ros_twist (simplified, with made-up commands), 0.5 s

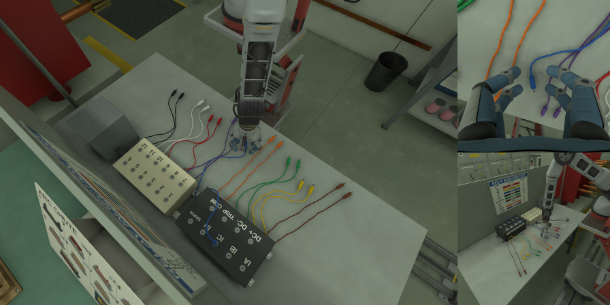R 489 282 49, 0 0 -100, 47 -89 0, 41, tips 18 -28 146, 18 29 146, -18 28 146, -18 -28 147. Base. Camera 862 500 830, -36 -28 -89, -64 77 1

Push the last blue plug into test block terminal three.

twist: {linear: {x: -0.012, y: 0.011, z: -0.034}, angular: {x: 0.00, y: 0.00, z: 0.21}}
gripper: {position: 0.031}
thumb: {thumb_x: 0.000, thumb_y: 0.011, thumb_z: 0.000}
index: {index_x: 0.000, index_y: -0.010, index_z: 0.000}
middle: {middle_x: 0.000, middle_y: -0.012, middle_z: 0.000}
ring: {ring_x: 0.000, ring_y: 0.013, ring_z: 0.000}
cmd_vel: {linear: {x: 0.000, y: 0.000}, angular: {z: 0.000}}
